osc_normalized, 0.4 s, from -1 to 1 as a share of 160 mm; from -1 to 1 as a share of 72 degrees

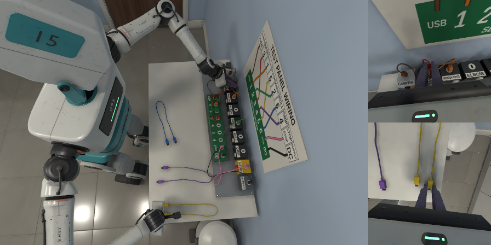R 355 -356 15, 0 0 -100, 15 -99 0, 15. L 640 377 95, 69 16 -71, 22 -97 0, 11. Base. Camera 446 -267 1069, -5 35 -93, 99 16 1

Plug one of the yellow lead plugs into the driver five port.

[0.000, 0.000, 0.000, 0.000, 0.000, 0.000, 1.00, -0.074, 0.051, 0.001, 0.000, 0.000, 0.000, 1.00, 0.000, 0.000, 0.000]
